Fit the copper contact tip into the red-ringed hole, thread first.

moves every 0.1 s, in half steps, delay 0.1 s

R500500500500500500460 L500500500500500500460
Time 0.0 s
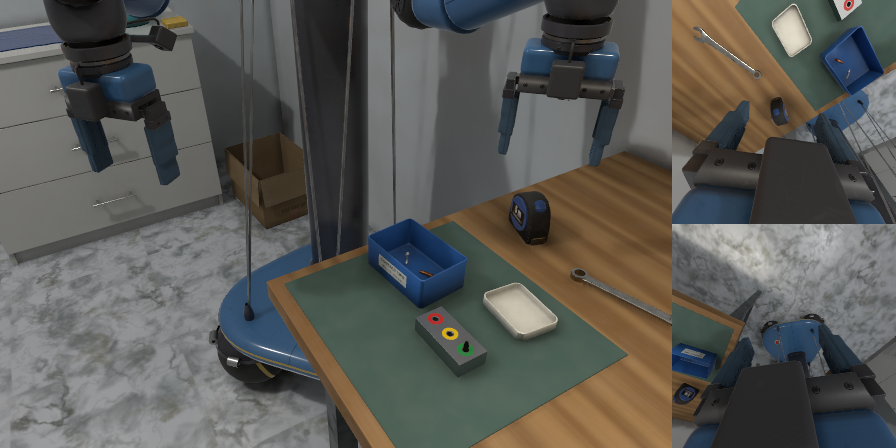C535 R436581390500600500407500537094e430534469 L564581392500600500407500537094e534546462

R503500500498498499460 L497502500500498500460
R507500498496496499460 L493504499500494500460
R515500497491494498460 L484510497500486500500
R522500495487490497460 L475516495500478500460
R530502496483484496460 L468522494500474500460
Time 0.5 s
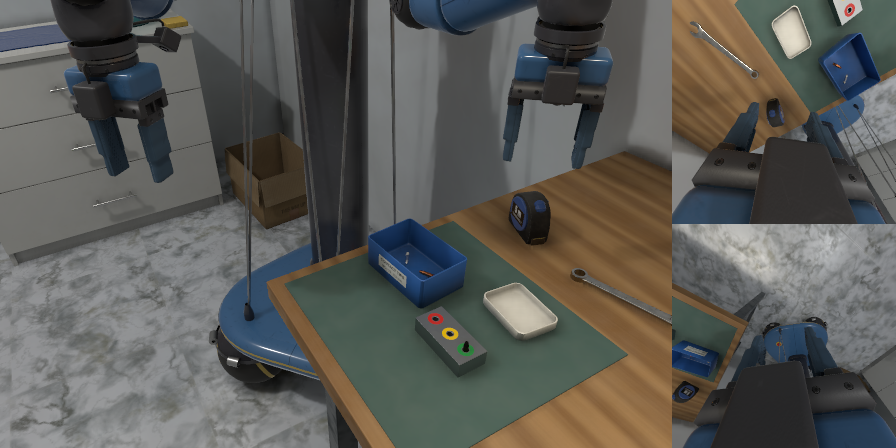C535 R438581389501600495406503533054e430535470 L562582392500600500404500529062e533547463

R536502494480482493467 L464526493500468500465
R538502493478482495500 L461528493500466500500
R539502491478480495500 L458528493499466502500
R539502491478480492500 L460528492499466502500
R538500493477482493500 L460528492500466500500
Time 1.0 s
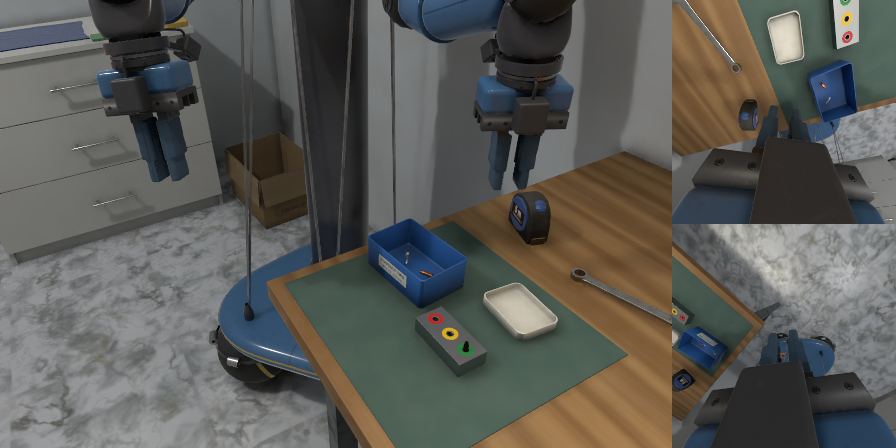C535 R448581387509597477402513514016e432539478 L551590390500600500400500499020e530547465

R539500494477482493500 L460528492500464500500
R541500493477480493500 L460528492500464500500
R539500494477480493500 L460528492499466502500
R539502494480480493500 L460530492499466502500
R536500494480482493500 L464526493500468500500
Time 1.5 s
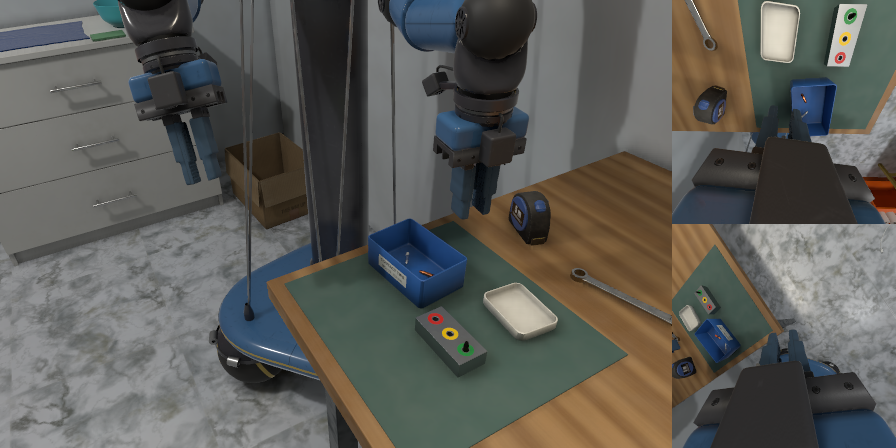C535 R459582386521589460402520493016e432542486 L540598387500600500406500466020e529547466

R532500496481486494500 L468522494500472500500
R525500495485488495500 L475516495499478502500
R517500496491492498500 L484512497499486502500
R508498499496496499500 L491506498500492500500
R504498501498498499500 L496502499
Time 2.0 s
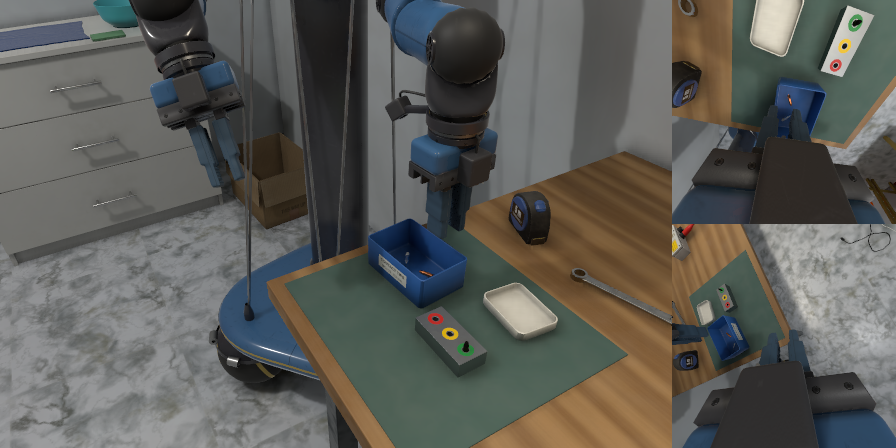C535 R466582384529582451405521479016e432544490 L533603386500600500415500447020e528547466

hold
hold
L500500500500500500496
L498506499
L494514495
L492530493499500502500
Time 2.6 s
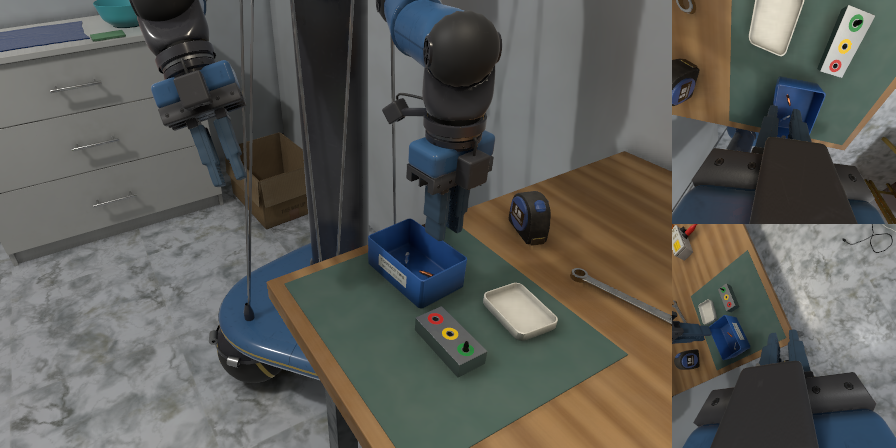C535 R466582384530582451405522478016e432544491 L533604386500600500416500446020e528547465

L494546492
L495556493
R500500500 L497560497
L500550500
L500536500
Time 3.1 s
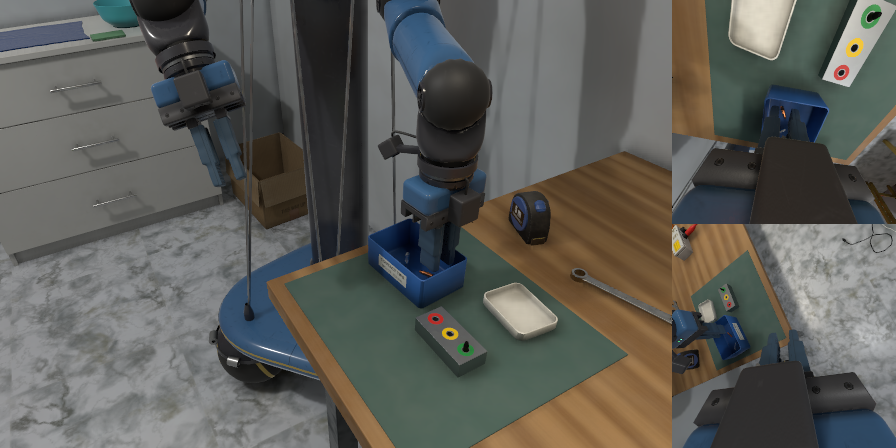C535 R466582384530582451405522478016e432544491 L531617384500600500416500446016e527547463

L500522500
L499512502
hold
L500500500
L500500500500498500485
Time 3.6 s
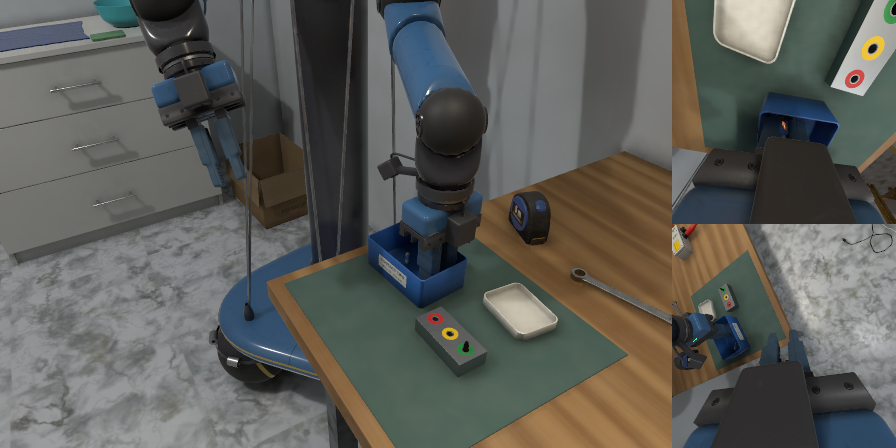C535 R466582384530582451405522478016e432544491 L531623384499600500416500446016e528547462

hold
hold
hold
hold
hold
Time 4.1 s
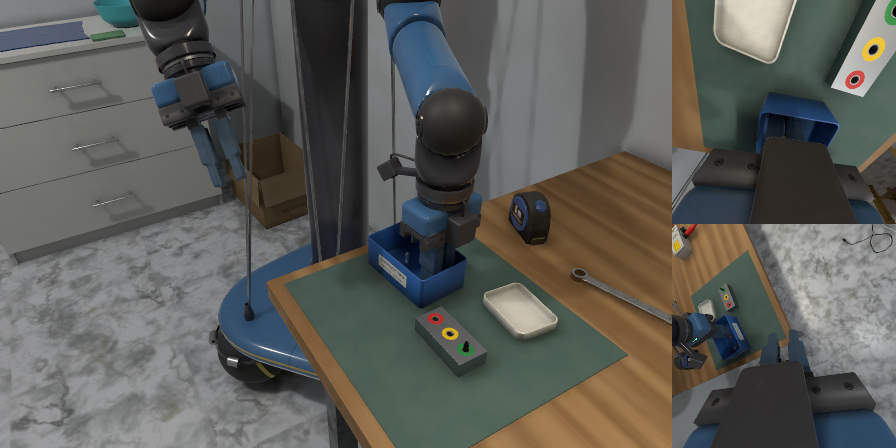C535 R466582384530582451405522478016e432544491 L531623384499600500416500445006e527547462

hold
hold
R506500500497498500500 L502490501
R511500499494496498500 L502480501
R518500497490492497500 L500466500
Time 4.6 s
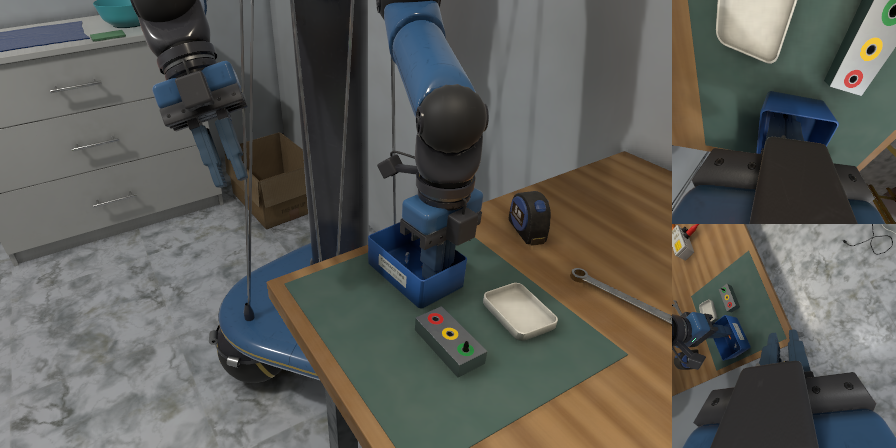C535 R467582384530581450405521477016e432544491 L531622384500600500416499445005e528547462

R527500497487488497500 L499452502
R534500495485486495500 L499442502
R536500494483484496500 L497442500502498504500
R539500494481484494500 L494450498505494510500
R541500496480484493500 L492460493507492514500
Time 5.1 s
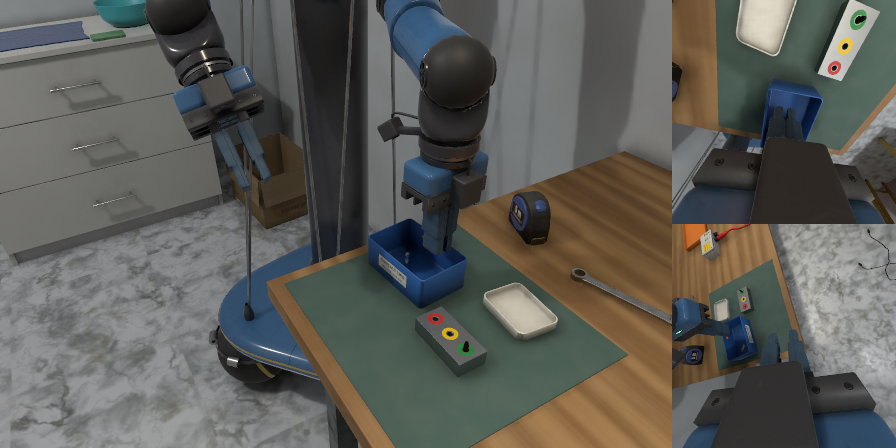C535 R476582383540573444410521462016e433544493 L530608384497600500417498444005e527547464

R541502496480484493500 L489474491509488521500
R539500494481484494500 L485484490512486526500
R539500494481484494500 L482488490512484529500
R541498496481482494500 L482490490512482529500
R541500496481482494500 L484490491512482529500
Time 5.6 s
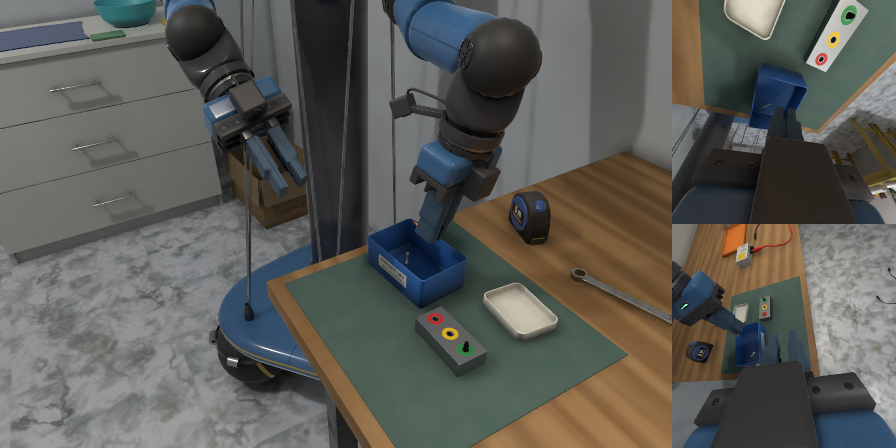C535 R487583381553559439418517445016e433545494 L527602382475596508427487433005e530546457

R541500496480484493500 L485488490511484528500
R539500497480484493500 L484490488511484528500
R539498497481482494500 L484488488512484529500
R539500497481482494500 L484488488512482529500
R539500497481484494500 L484488488512482529500
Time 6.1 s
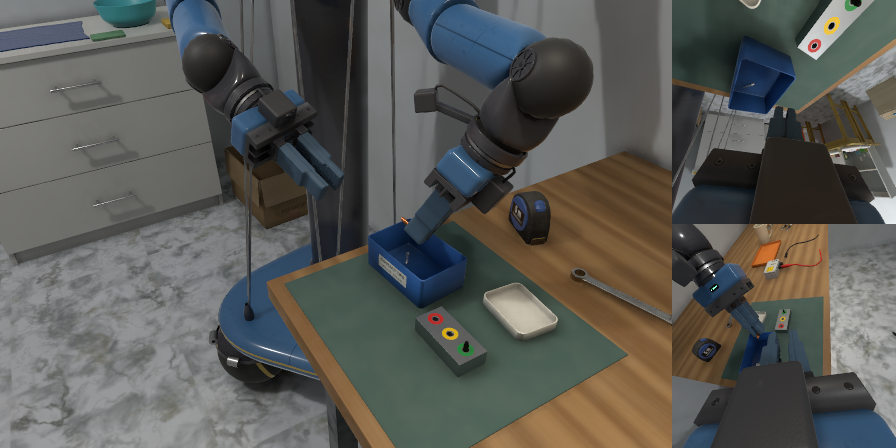C535 R498582380566544439429510430016e435544491 L522599379448585512444477420005e533543449

R541500498481484494500 L485488487512484529500
R539498497481484494500 L486488488511484528500
R534500497483486496500 L488488490510484525500
R528498498484488497500 L488490492509486521500
R520500501489490498500 L491492492505490515500
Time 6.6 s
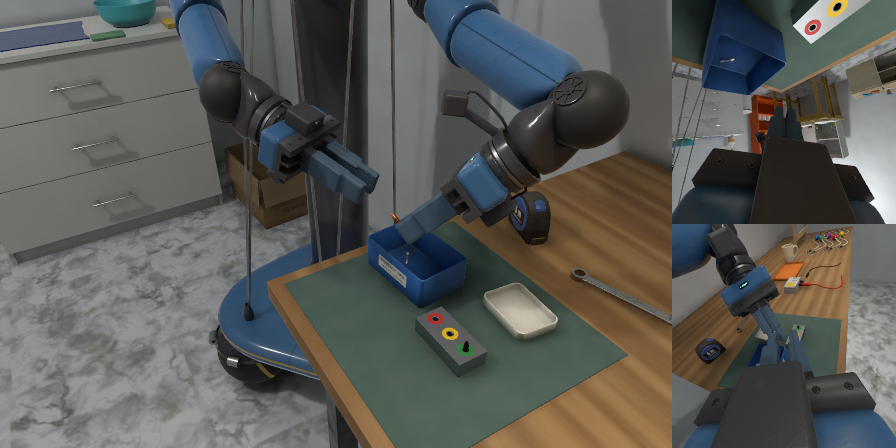C535 R509583379576531443440500420016e438541485 L518596375427567511463475410005e537541444

R513498500494492498500 L495494496502494510500
R507500501 L498496499500498506500
hold
hold
L499500502
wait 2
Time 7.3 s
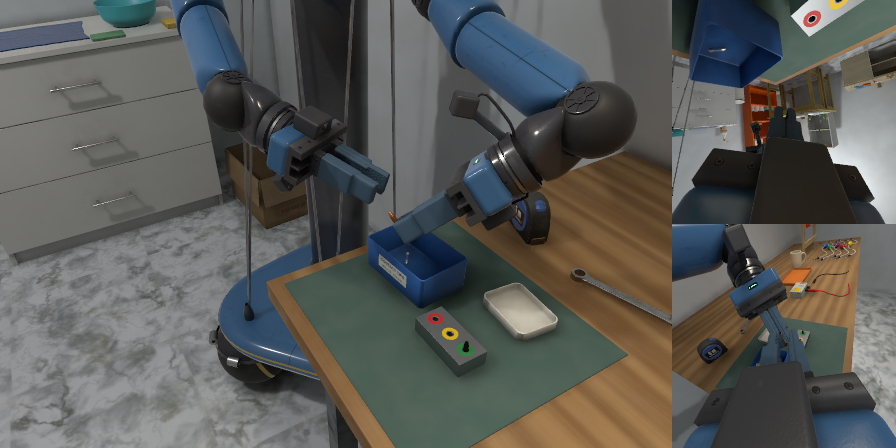C535 R511583379579528445444498417016e439540482 L517595374422562509468474409005e538540443

R505508497497500500500
R512516495
R516522490
R518526489
R515520489
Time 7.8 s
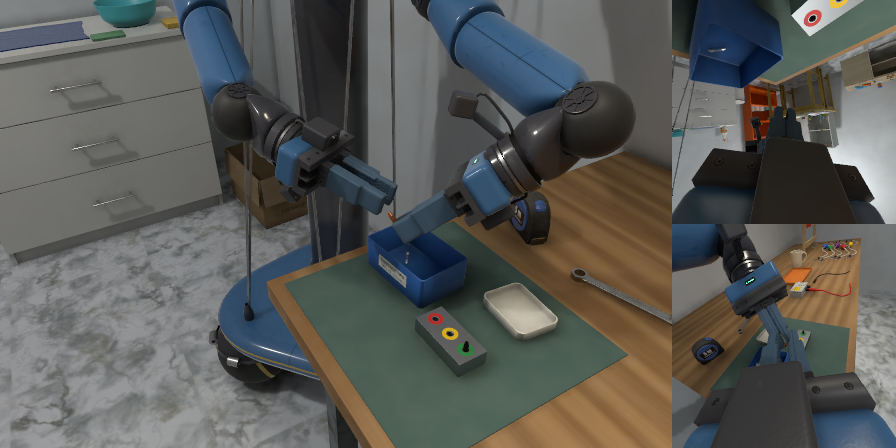C535 R514586377579527445444496417016e441538478 L517595375422562509468474409005e538540443

R510514495
R504506498
hold
hold
R500500500500500500484
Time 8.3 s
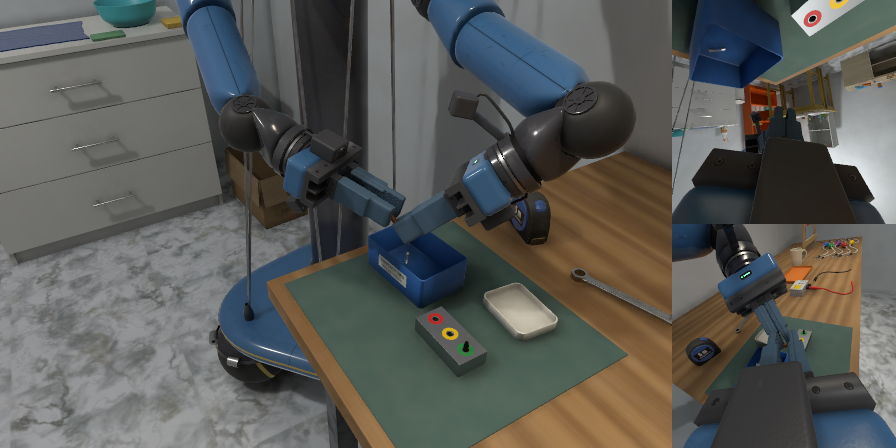C535 R516589376579527445444496417016e444535473 L517595374422562509468474409005e538540443

hold
hold
R500498500
hold
hold
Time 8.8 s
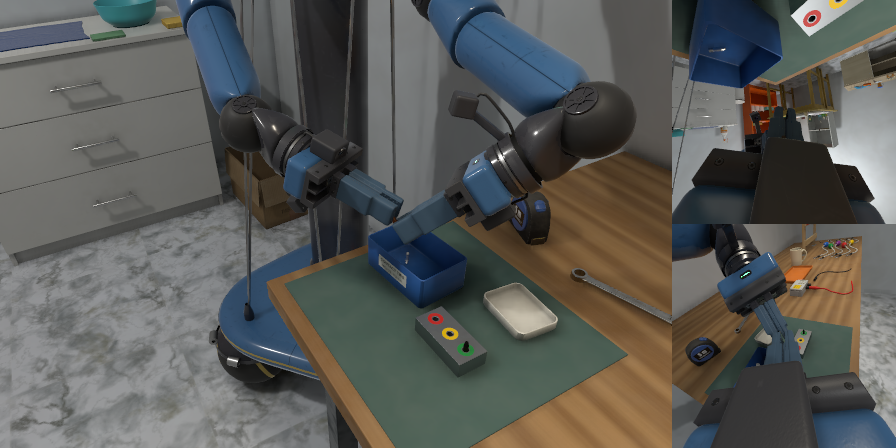C535 R516589376579527445444497417005e444535473 L517595374422562509468474409005e538540443

hold
hold
L500500500501500498511
hold
hold
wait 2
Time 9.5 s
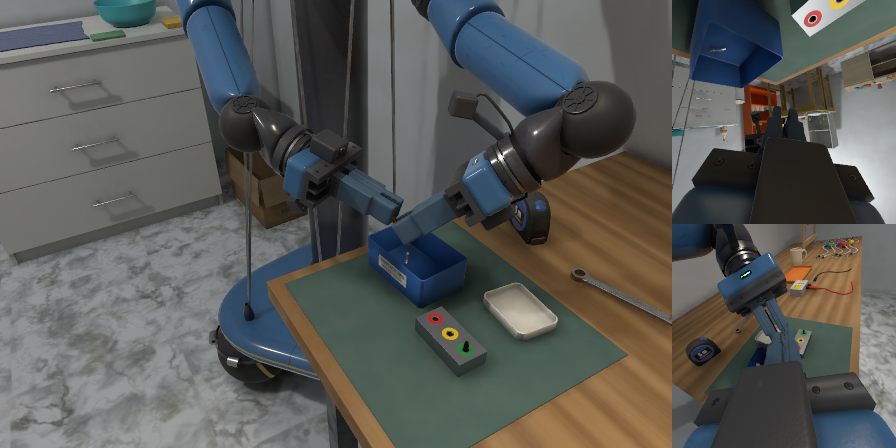C535 R516589376579527445444497417005e444535473 L517595374422562510468475409016e538540443

hold
L503498500
L510496498
R502498501500500503500 L518492492
R504496498502502504500 L523484483
R508490494506502505500 L526474472
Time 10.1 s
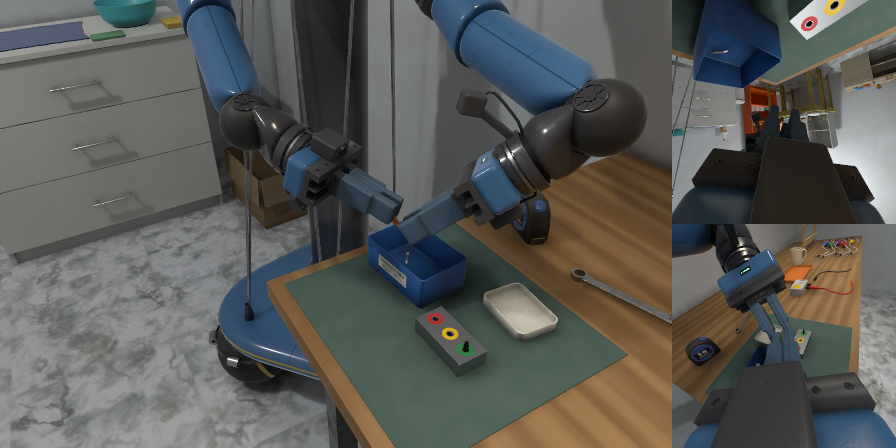C535 R516589376579528445444496417005e444535474 L520594373422562510468475409016e539540442

R512482489509502511500 L527462460
R514474483514504517500 L523450449
R514470481517506520500 L514444444
R517466477517508520500 L510442440
R520462477520508523500 L509438437
